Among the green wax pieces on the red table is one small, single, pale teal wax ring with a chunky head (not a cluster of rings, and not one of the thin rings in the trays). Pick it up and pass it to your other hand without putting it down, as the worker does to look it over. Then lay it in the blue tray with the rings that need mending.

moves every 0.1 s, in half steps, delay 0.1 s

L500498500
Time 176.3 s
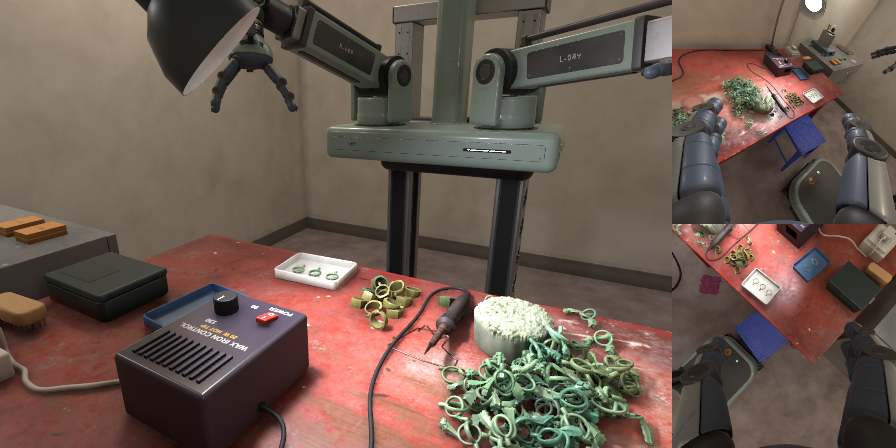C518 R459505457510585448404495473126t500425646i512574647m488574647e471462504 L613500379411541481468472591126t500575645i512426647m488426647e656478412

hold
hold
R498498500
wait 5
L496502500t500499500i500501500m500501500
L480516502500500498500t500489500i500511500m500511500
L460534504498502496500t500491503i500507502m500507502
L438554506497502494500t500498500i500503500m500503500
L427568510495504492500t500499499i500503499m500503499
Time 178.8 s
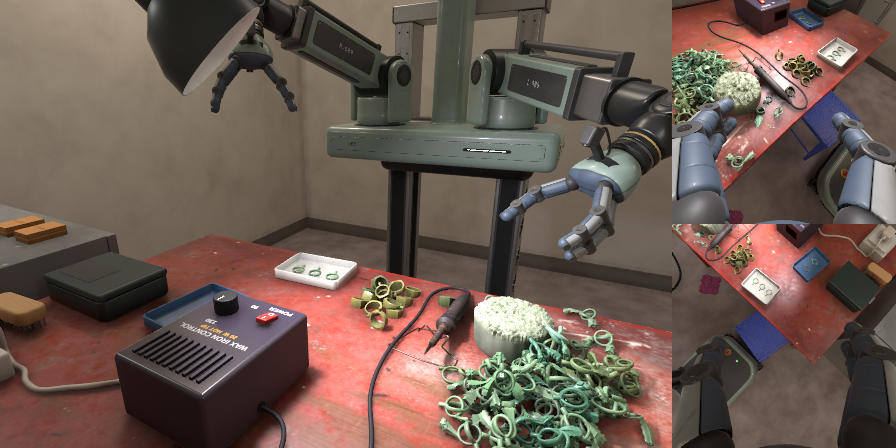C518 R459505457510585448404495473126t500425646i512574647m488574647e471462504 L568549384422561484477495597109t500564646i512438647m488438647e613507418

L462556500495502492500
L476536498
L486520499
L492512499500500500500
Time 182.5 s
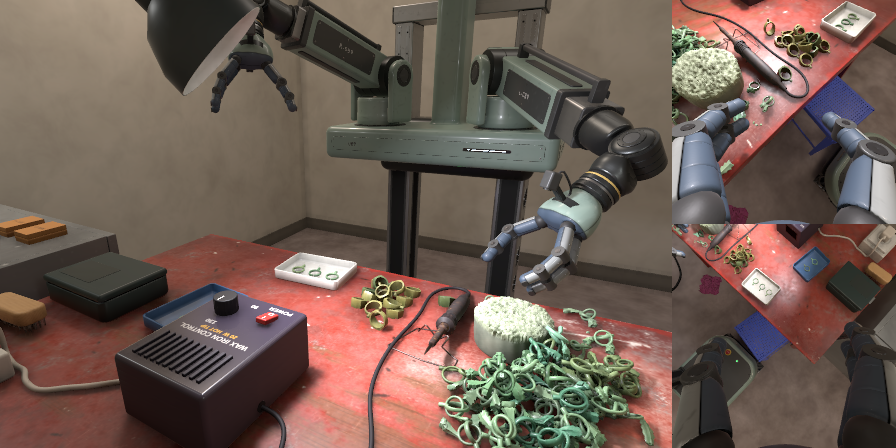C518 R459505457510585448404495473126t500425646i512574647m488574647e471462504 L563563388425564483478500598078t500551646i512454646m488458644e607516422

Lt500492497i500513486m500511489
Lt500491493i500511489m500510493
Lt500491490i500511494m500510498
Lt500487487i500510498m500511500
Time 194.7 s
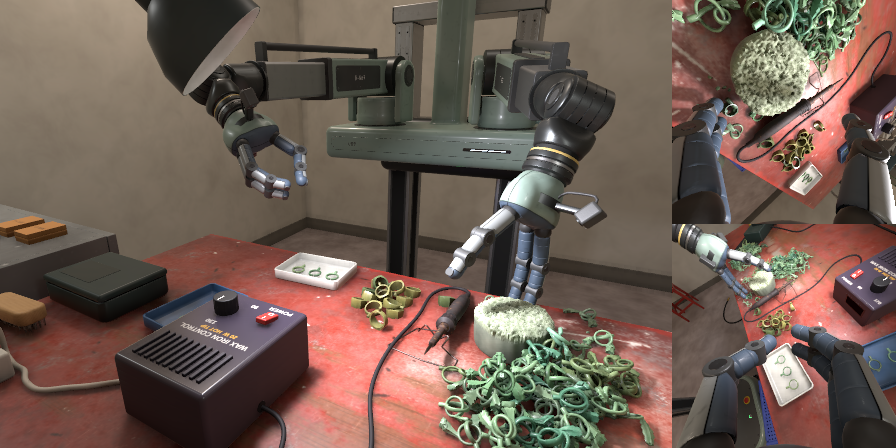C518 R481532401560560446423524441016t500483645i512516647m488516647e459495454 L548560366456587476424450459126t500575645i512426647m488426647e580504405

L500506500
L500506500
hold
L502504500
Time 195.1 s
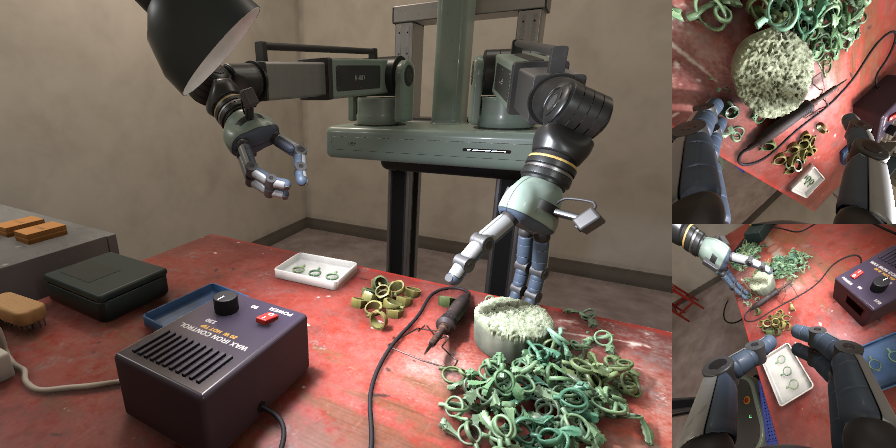C518 R481532401560560446423524441016t500483645i512516647m488516647e459495454 L548561366457587476423451458126t500575645i512426647m488426647e580504405

L504504500500500502500
L508504499
L508502499
L508502501
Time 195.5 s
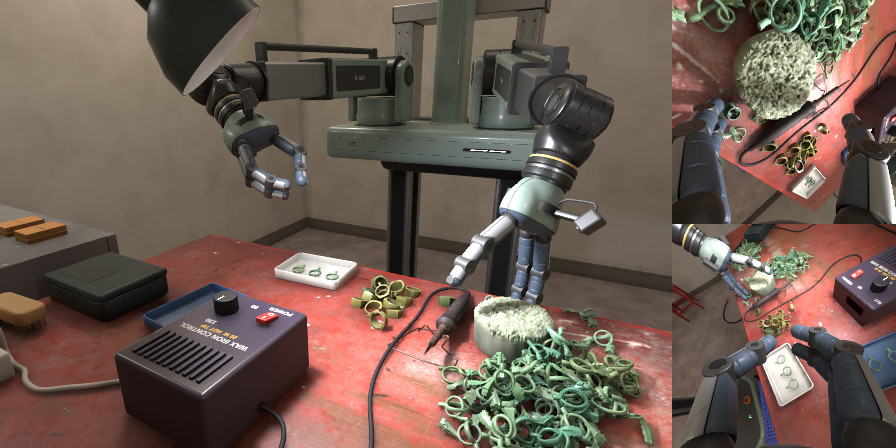C518 R481532401560560446423524441016t500483645i512516647m488516647e459495454 L549561366457587476423451458126t500575645i512427647m488426647e580504405

hold
Li500499499m500499499
Li500498499
hold
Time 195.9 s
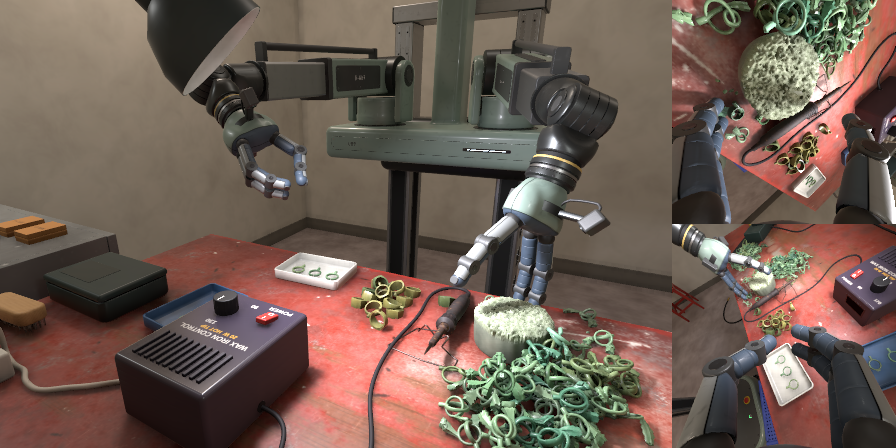C518 R481532401560560446423524441016t500483645i512516647m488516647e459495454 L550561366457587476424451458126t500575645i512426647m488427647e581504405

Lm500498499
hold
L502498500
L504498498i500500501
hold
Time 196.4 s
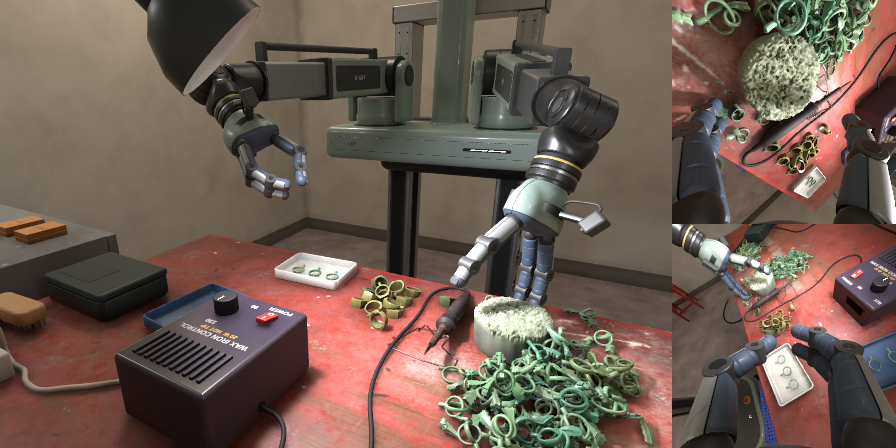C518 R481532401560560446423524441016t500483645i512516647m488516647e459495454 L550561366457587476424451458126t500575645i512425646m488426646e581505405

L504498500i500501500
L504498500i500502500
L504498500i500501500m500500501
hold
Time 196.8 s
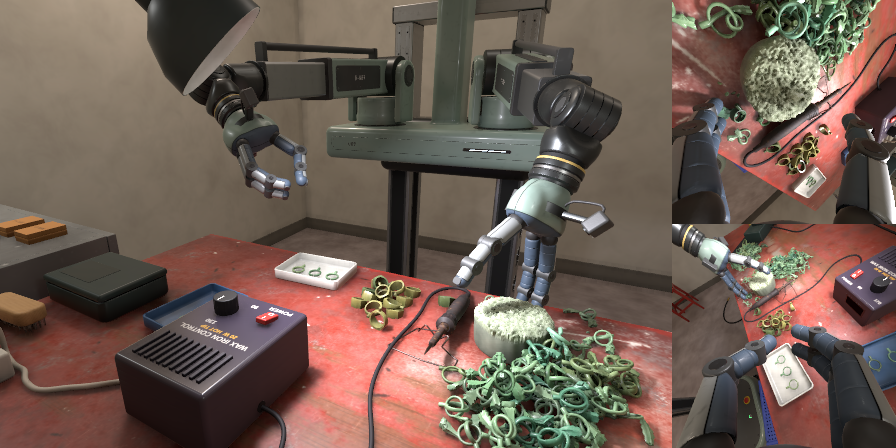C518 R481532401560560446423524441016t500483645i512516647m488516647e459495454 L550561366457587476424450458126t500575645i512426647m488425646e582505405

hold
Lm500501500
hold
hold
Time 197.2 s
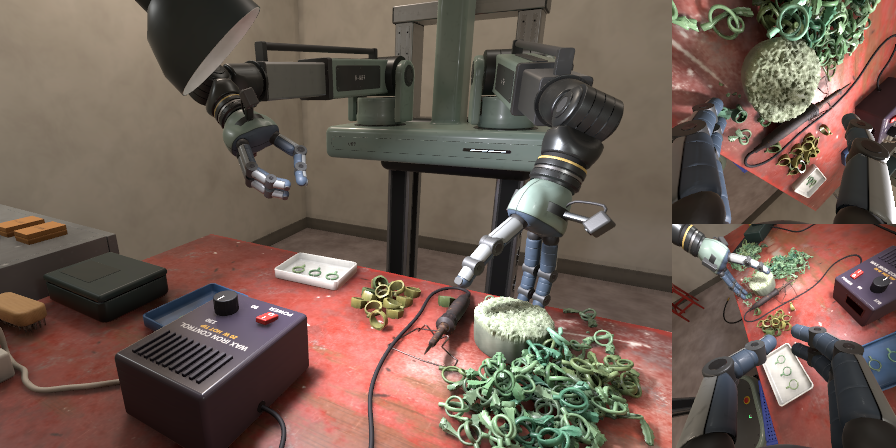C518 R481532401560560446423524441016t500483645i512516647m488516647e459495454 L551561366457587476424450458126t500575645i512426647m488425647e582505405

hold
L500494500
L500490500500500502500
L496488502
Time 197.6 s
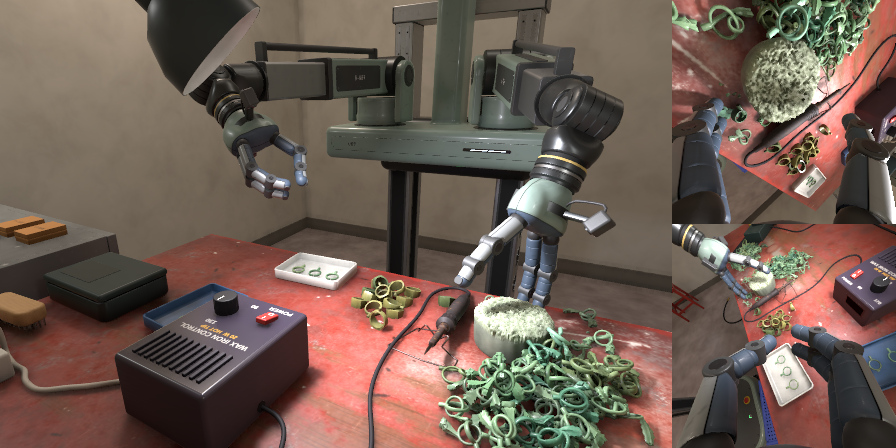C518 R481532401560560446423524441016t500483645i512516647m488516647e459495454 L551561365456587476424450458126t500575645i512426647m488426647e582504404

L492492503
L488496503
L486498501
L486498501
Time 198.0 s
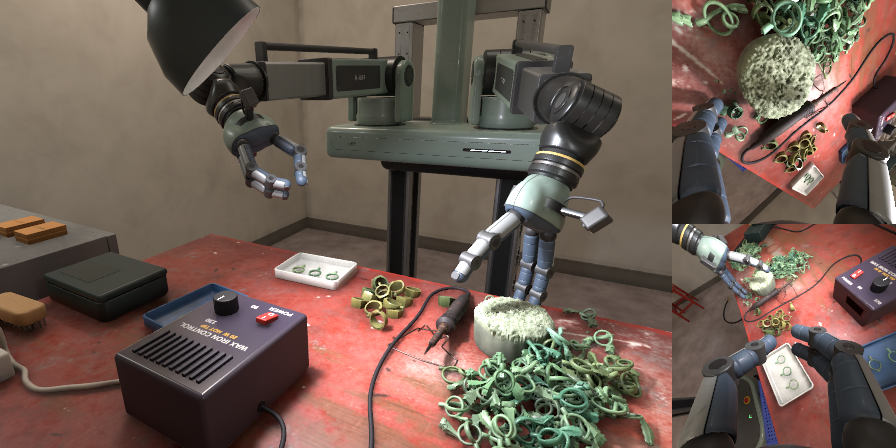C518 R481532401560560446423524441016t500483645i512516647m488516647e459495454 L549560366456586476424450458126t500575645i512426647m488426647e581504405

L488498499
L490500499
L492500497
hold
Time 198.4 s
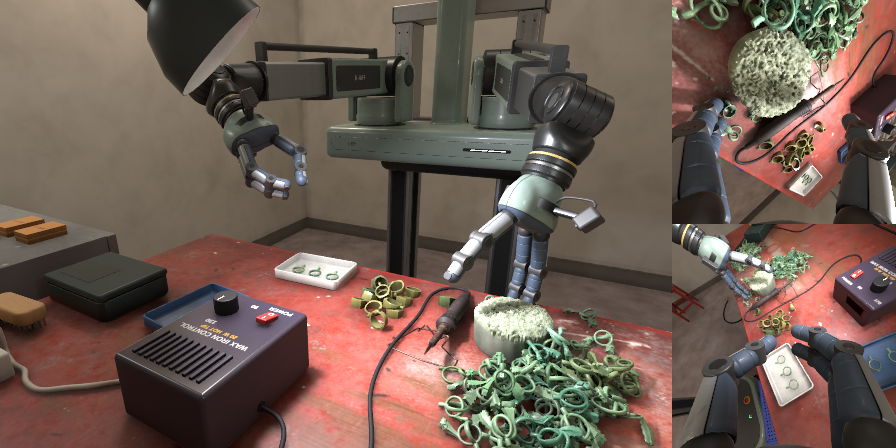C518 R481532401560560446423524441016t500483645i512516647m488516647e459495454 L547560366456586476424450458126t500575645i512426647m488426647e579504404

L496498496
hold
L498498498
hold
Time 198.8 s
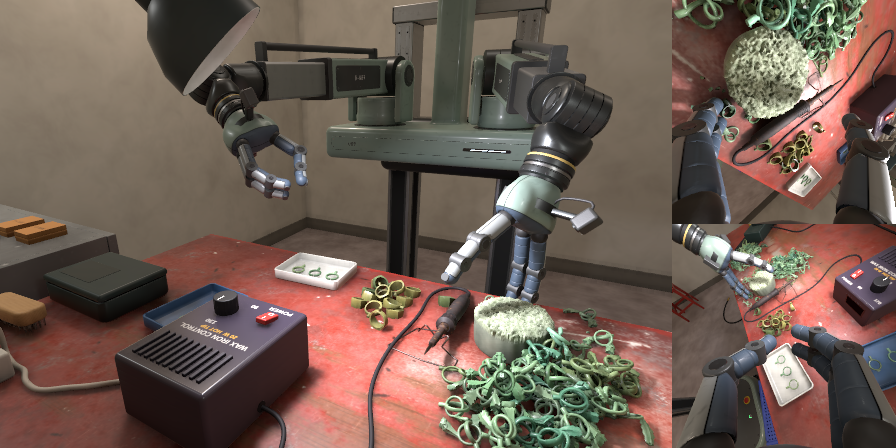C518 R481532401560560446423524441016t500483645i512516647m488516647e459495454 L546560365456586476424450458126t500575645i512426647m488426647e579504404

hold
hold
hold
hold
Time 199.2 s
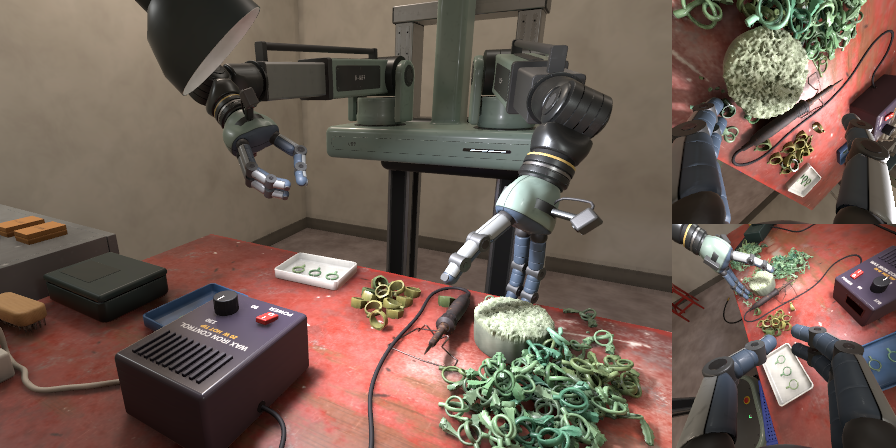C518 R481532401560560446423524441016t500483645i512516647m488516647e459495454 L546560365456586476424450458126t500575645i512426647m488426647e579504404

hold
hold
L498498498
L496498498
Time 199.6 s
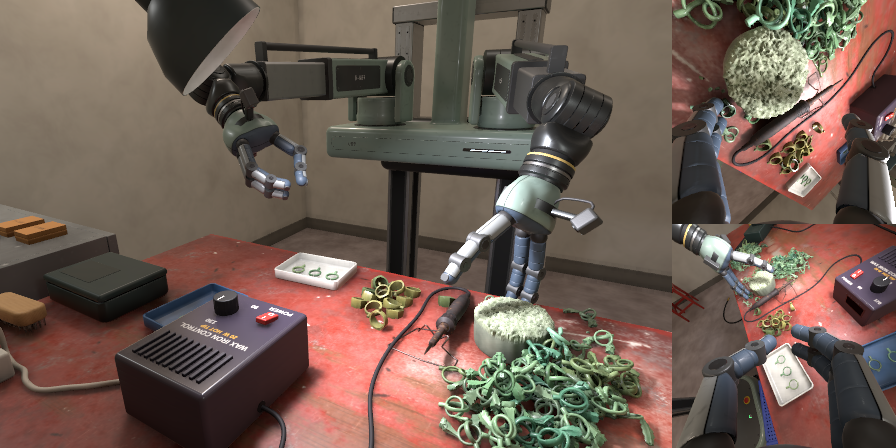C518 R481532401560560446423524441016t500483645i512516647m488516647e459495454 L546560365456586476424450458126t500575645i512426647m488426647e579504404

L494498497
hold
L496500498
L498500498
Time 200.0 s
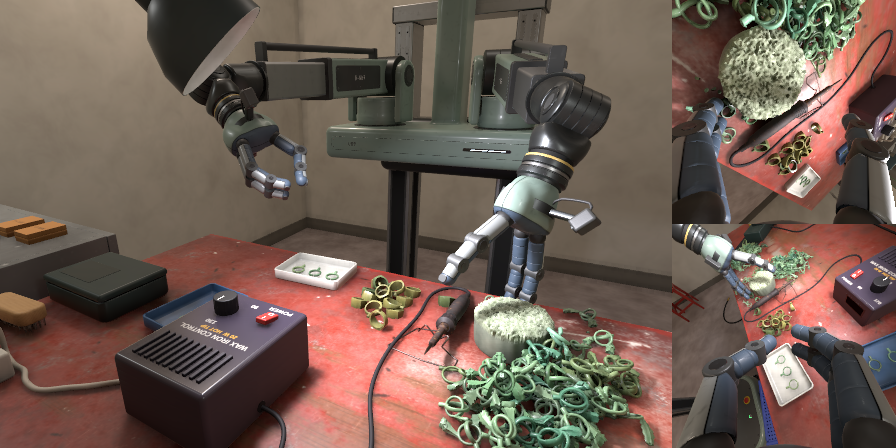C518 R481532401560560446423524441016t500483645i512516647m488516647e459495454 L546560364456586476424450458126t500575645i512426647m488426647e578504403

hold
L500498500
L502498502
L504498504
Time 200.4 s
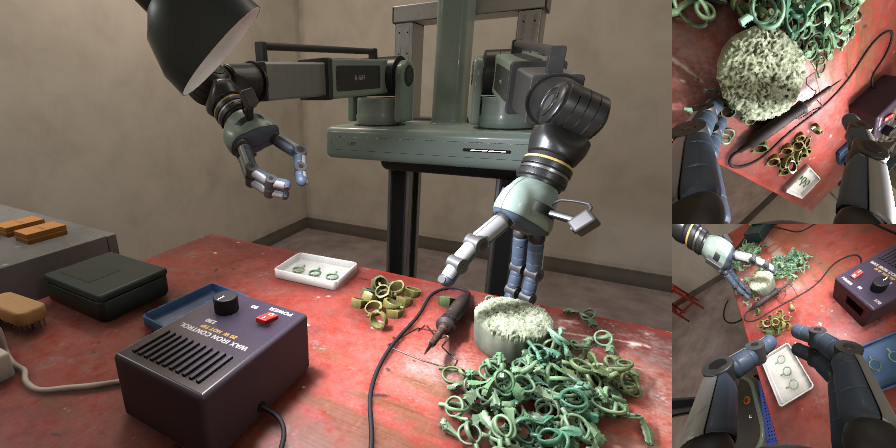C518 R481532401560560446423524441016t500483645i512516647m488516647e459495454 L545560364456586476424450458126t500575645i512426647m488426647e578504403

hold
hold
L502498502
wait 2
L500498500
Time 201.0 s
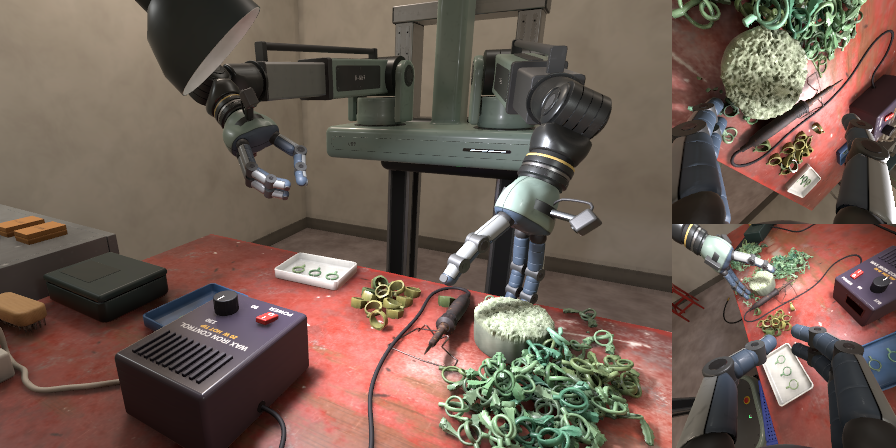C518 R481532401560560446423524441016t500483645i512516647m488516647e459495454 L546560365456586476424450458126t500575645i512426647m488426647e579504404

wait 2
L500500500498500498500
L500502500
L500504502
L500506502
hold
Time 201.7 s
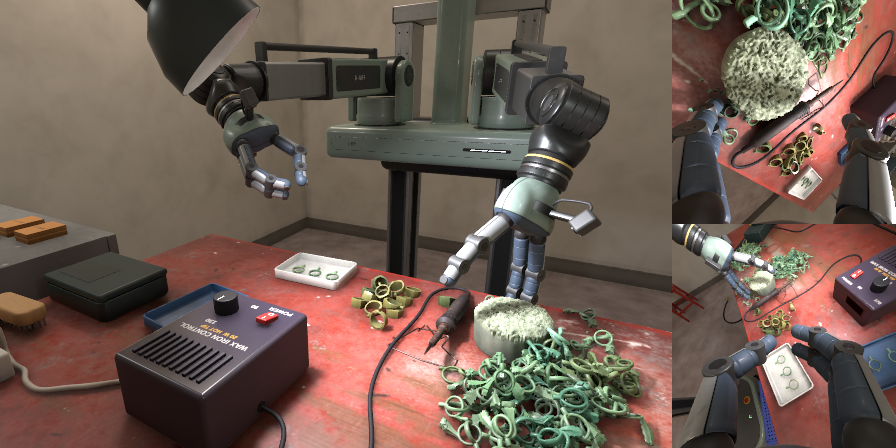C518 R481532401560560446423524441016t500483645i512516647m488516647e459495454 L546561365457587475424450459126t500575645i512426647m488426647e578504404

L500502500
hold
L502500500
L504500502
